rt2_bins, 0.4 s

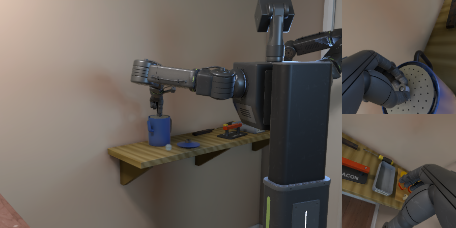R 482 -299 292, 0 0 -100, 100 0 0, 81, tips 13 -10 103, 18 89 104, 3 90 105, -11 90 102, -24 88 86. L 621 265 153, -1 -1 -100, -96 28 0, 10, tips 12 -28 105, 20 -49 105, 5 -51 105, -8 -35 50, -18 -34 45. Base. Camera -1156 837 490, 93 -33 -18, -34 -94 0

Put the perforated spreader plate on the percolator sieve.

0 128 128 128 128 128 128 0 128 128 128 128 128 128 128 128 128 128 128 128 128 128 128 128 128 122 128 128 128 255 128 128 128 128 128 128 128 128 128 128 128 128 128 128 128 128 128 128
